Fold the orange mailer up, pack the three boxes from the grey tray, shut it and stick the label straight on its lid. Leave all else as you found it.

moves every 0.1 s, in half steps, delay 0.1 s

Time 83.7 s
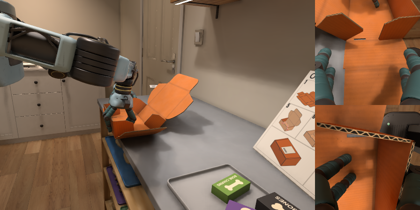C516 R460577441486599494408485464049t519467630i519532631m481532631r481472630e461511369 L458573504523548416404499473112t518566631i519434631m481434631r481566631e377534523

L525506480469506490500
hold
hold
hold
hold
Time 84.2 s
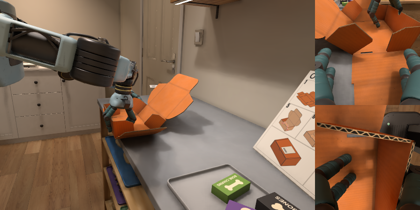C516 R460577441486599494408485464049t519467630i519532631m481532631r481472630e461511369 L462574502523530407403500476112t518566631i519434631m481434631r481566631e386533518

hold
Lt500504498i500496498m500496498r500504498
Lt500513493i500487493m500487493r500513493
Lt500522487i500477487m500478487r500522487
Lt500524484i500475484m500476484r500524484
Li500482487m500482487r500518487
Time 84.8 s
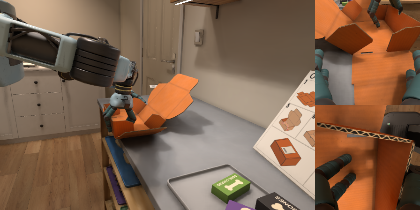C516 R460577441486599494408485464049t519467630i519532631m481532631r481472630e461511369 L462574502523531408403500476112t518586620i519415621m481416621r481584621e386533518

Li500490491
Lm500495496r500505496
Li500498498
L502500496
L510504479
L520508455
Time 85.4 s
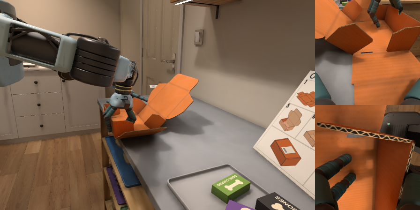C516 R460577441486599494408485464049t519467630i519532631m481532631r481472630e461511369 L462574501523531408403500476112t518594613i519406613m481405613r481595613e386533518

L527508430
L526504418
L504500429496500498500
L475500447493500497500
L452498463491500497500e433536512
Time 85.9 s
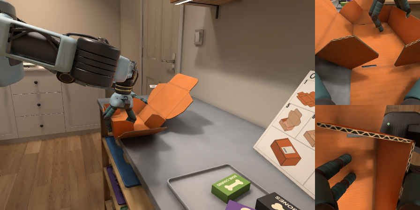C516 R460577441486599494408485464049t519467630i519532631m481532631r481472630e461511369 L466575490522531407403500476112t518594613i519405612m481405613r481595613e385537514

L442498469488500496500e427532514
L449498472482498495500i500502501
L466498475477494494500
L488496472475484493500i500504503
L504498471478476493500t500495504i500502501m500506504r500494504
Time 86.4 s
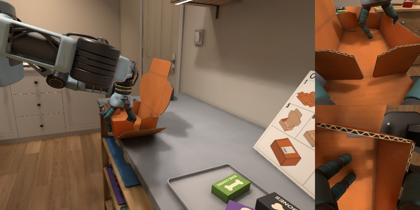C516 R460577441486599494408485464049t519467630i519532631m481532631r481471630e461511369 L457574483526519405404500473112t518594613i519406613m481405613r481595613e370545515

L512498479485480493500i500499499
L513498494t500495504
L507500500498496494500t500495503m500504503r500495503
L502502499501500494500t500500499i500501501m500503502
L499506496503500493500t500497503i500507507m500506505r500494505
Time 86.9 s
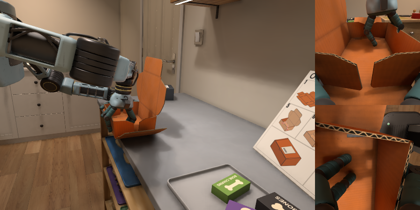C516 R460577441486599494408485464048t519467630i519532631m481532631r481472630e461511369 L458574481537510408407502463112t518590616i519407614m481412617r481588618e367548513

L499510496t500499501i500508507r500495504
L501516497502500496500t500497502i500511508m500508505r500494504
L501522494i500509507m500506504
L501520494t500497502i500507505
R497512495 Lm500505503r500494504
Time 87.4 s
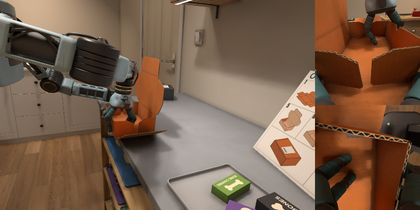C516 R460577441486599494408485464048t519467630i519532631m481531631r481471630e461511369 L458575481537510408407505463112t519587618i519410616m481415620r481585620e367548513

R499486496i500501500m500502500
R499452496 Lt500497503m500506504
R499404496t500500501r500497500e510456490
R497364495499502503500i500502500m500502500r500498500 Lt500496502
R496346491501512502500i500502500 Lm500505503
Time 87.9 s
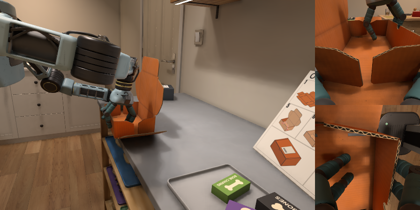C516 R460571440485599494408483464051t519465631i519533631m481533631r481467631e462508368 L458576481537511408407503463112t519588618i519411617m481416620r481585619e367548513

R501346487501524502500r500499500
R511376478503550501500i500501500
R523414470504576502500e500466447
R531450464506594501500e495482433
R535470463507604503500e491488428
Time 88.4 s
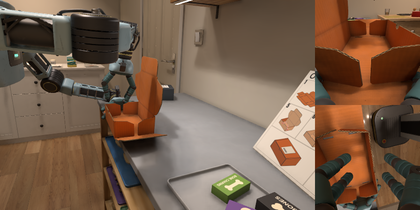C516 R462543437484599501402484493052t519466631i519534631m481534631r481466631e463497359 L458576481536511408407503464112t519585619i519411617m481415620r481585620e367548513

R535482463507606503500e488496430
R536486465507606503500e486498434
R537488462508606502500e483494434
R541492457509604503500t500505500i500495500m500495500r500505500
R549494441517600507500t500512500i500488500m500488500r500512500
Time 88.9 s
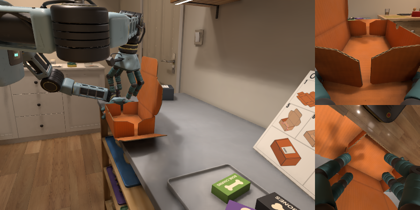C516 R468539431489598516419482555052t519466631i519534631m481534631r481466631e461496348 L458576481536511407407503464112t519585619i519411617m481415620r481585620e367548513

R560498422528590512500t500512500i500488500m500488500r500512500
R572508397544560518500t500503499i500495499m500495499r500505499
R579520375556530522500t500513496i500481494m500481494r500519494
R578550370561508521500t500504499i500495499m500495499r500505499
R569582379556500522500t500513497i500483495m500482495r500517495
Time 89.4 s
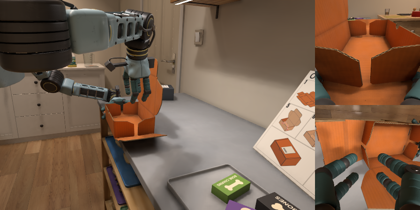C516 R480540415493591541461459583029t519477630i519523630m481522630r481478630e450498325 L458576481536511408407503464112t519585619i519411617m481415620r481585620e367548513

R556614395546498521500t500496502i500505503m500505503r500495503
R543632412538498523500m500506502e489532495
R533630428531498520500r500491503
R525612441523498516500
R515574463514500510500i500502500
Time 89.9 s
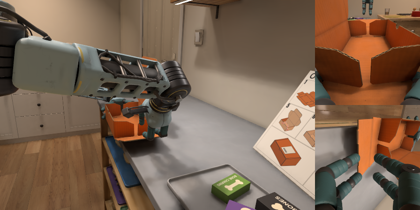C516 R492561395479570568470429563023t519480631i519519631m481518631r481481631e441504317 L458576481536511407407503464112t519585619i519411617m481415620r481585620e367548513

R506540481
hold
R499504498500500500500
hold
hold
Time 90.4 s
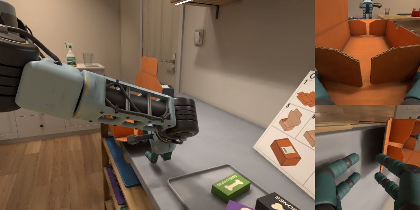C516 R493570390476564573473423558025t519479631i519521631m481520631r481479631e443508319 L458576481536511407407503464112t519585619i519411617m481415620r481585620e367548513

hold
R499516503506498501500t500505500i500495500m500496500r500505500
R499530506511498505500
R497538509515498507500t500505500i500495500m500496500r500505500
R494534516516500506500t500504500i500496500m500496500r500504500
R489524527t500507498i500490497m500491497r500510497
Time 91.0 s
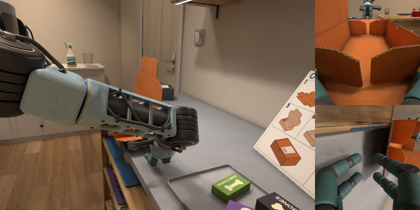C516 R493573391473560575474420555017t519484631i519517631m481517631r481483631e444511321 L458576481536511407407503464112t519585619i519411617m481415620r481585620e368548513

R486512536t500501500i500499500m500499500r500501500
R485500537t500499500
R486492536t500494501i500506501m500505501r500494501
R489484530497500499500m500504501
R489478527493500497500t500494500i500506500m500507501r500494500
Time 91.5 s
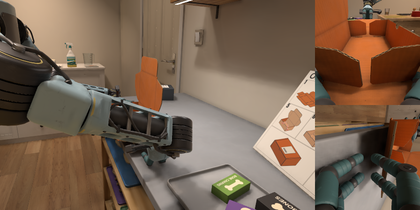C516 R491576397473556578475417551012t519485631i519514631m481514630r481486631e444513322 L458576481536511407407503464112t519585619i519411617m481415620r481585620e367548513

R492470523487500492500m500507501
R490464521483500490500t500495500i500506500m500510501r500494500
R492460523481502484500m500509500
R489458527481502484500t500495500i500506500m500508500r500494500
R487458531483502483500t500495500i500505500r500495500
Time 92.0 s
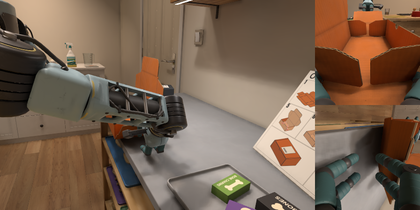C516 R489569403478565572470425559028t519478631i519522631m481524631r481478631e443508320 L458576481536511407407502464112t519585619i519411617m481415620r481585620e368548513

R487458534483502485500t500494500i500506500m500504500r500494500
R486460539483502485500t500495500i500506500m500505500r500494500
R484460543481502486500t500495500i500506500m500506500r500494500e513478508
R481462550476502490500t500494500i500507500m500509500r500493500 Lr500494504
R477464555471504493500i500505500m500508500r500495500
